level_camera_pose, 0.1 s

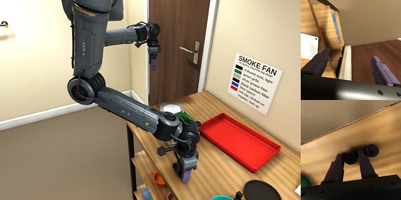R 123 667 514, 0 100 0, -26 0 96, 36. L 11 491 1161, 0 100 0, -12 0 99, 94. Base. Camera 1482, 0 54 84, 100 0 0
R531667378500600500474500596036 L503623540500600500488500599094 B500500500

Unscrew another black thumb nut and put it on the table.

R531664378500600500486500599036
